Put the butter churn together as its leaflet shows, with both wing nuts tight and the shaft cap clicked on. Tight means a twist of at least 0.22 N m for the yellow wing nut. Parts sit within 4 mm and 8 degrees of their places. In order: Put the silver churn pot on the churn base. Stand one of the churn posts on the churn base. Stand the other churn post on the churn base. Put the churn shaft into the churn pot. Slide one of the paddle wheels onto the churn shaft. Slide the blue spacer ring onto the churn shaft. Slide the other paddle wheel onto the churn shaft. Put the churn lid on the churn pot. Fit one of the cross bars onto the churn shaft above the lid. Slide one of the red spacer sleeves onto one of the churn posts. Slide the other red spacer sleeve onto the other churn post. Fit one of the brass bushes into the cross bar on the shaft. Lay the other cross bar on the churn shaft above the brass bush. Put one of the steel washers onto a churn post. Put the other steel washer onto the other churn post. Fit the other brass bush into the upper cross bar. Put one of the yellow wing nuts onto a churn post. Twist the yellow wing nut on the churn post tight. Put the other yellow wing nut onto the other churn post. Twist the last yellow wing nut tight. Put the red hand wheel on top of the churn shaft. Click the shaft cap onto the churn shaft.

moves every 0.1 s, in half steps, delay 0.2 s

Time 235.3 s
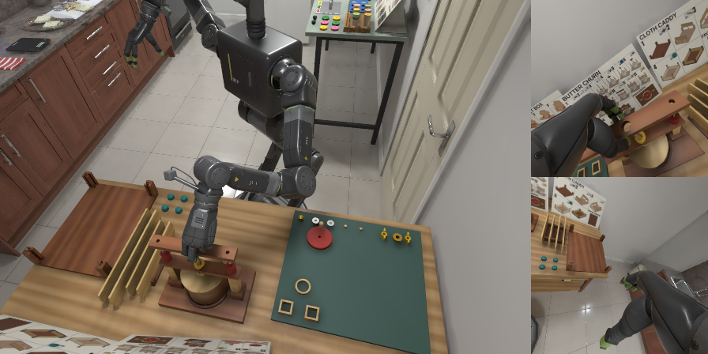C548 R382650543500600500426500433096t515488623i521606624m504606625r487607622l472604602e410617636 L446690363485599503521500598032t515477624i523430626m506430625r490457556l478458551e516688415

L502510499
L502512499
L500510500
L500510500
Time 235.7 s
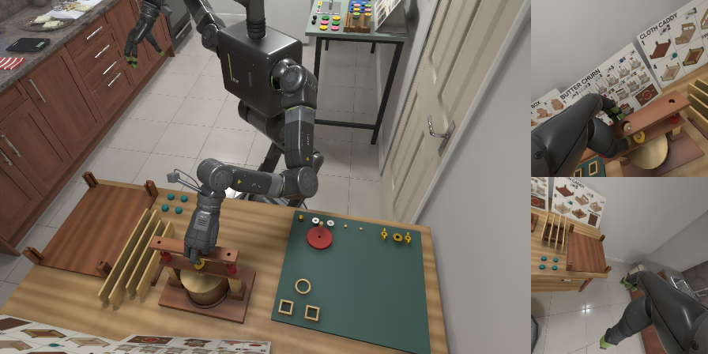C548 R382650543500600500426500433096t515488623i521606624m504606625r487607622l472604602e410617636 L447693363484599503521501598032t515477624i523431626m506430625r490457556l478458551e518689416

L500510500
L500512500
L500512500
L500510500
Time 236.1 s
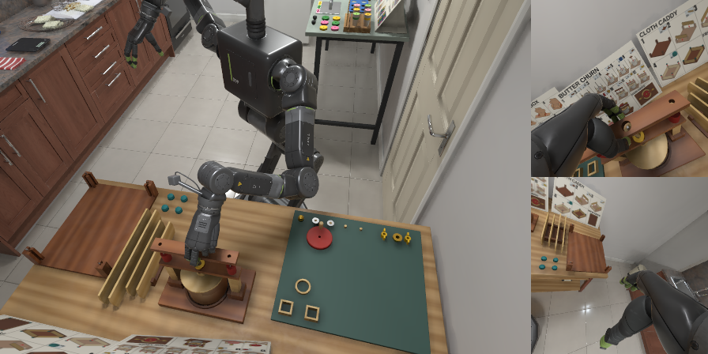C548 R382650543500600500426500433096t515488623i521606624m504606625r487607622l472604602e410617636 L447695363484599503521501598032t515477624i523431626m506430625r490457556l478458551e518690417

L500510500
L500510500
L502510499
L502510499
